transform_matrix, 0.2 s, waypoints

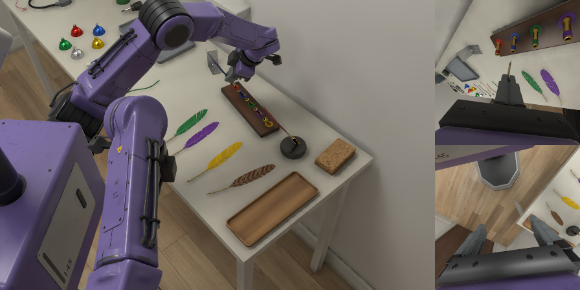R 288 56 303, 0 0 -100, 0 100 0, 94. L 376 625 125, -46 29 -84, -1 -95 -32, 4. Camera 474 -368 965, -10 65 -76, 99 10 -4
right matrix: -1.000 0.000 0.000 0.288 0.000 1.000 0.000 0.056 0.000 0.000 -1.000 0.303; gripper: 0.094
left matrix: 0.889 -0.010 -0.457 0.376 0.138 -0.947 0.290 0.625 -0.436 -0.321 -0.841 0.125; gripper: 0.004

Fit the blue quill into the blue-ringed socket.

right matrix: -1.000 0.000 0.000 0.288 0.000 1.000 0.000 0.056 0.000 0.000 -1.000 0.304
left matrix: 0.889 -0.010 -0.457 0.383 0.137 -0.948 0.287 0.626 -0.437 -0.317 -0.842 0.113; gripper: 0.000
